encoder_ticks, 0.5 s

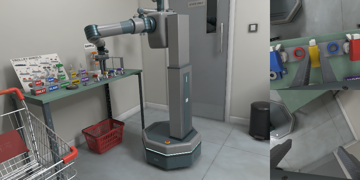R joints 123 57 -103 113 -68 97 2, 512 -328 1217, 0 0 -100, 79 -61 0, 125. L joints 81 70 -102 124 -104 75 57, 453 383 906, 0 0 -100, -2 100 0, 23. Torso joints 775. Base. Camera -933 1627 1222, 62 -74 -26, -78 -62 -8
3442,2702,881,3332,1269,3152,2075,125,2975,2849,891,3460,867,2907,2695,23,775,0,0,2048

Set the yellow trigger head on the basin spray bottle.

3442,2701,881,3332,1270,3152,2076,125,3077,2894,969,3407,999,3026,2419,0,775,0,0,2048
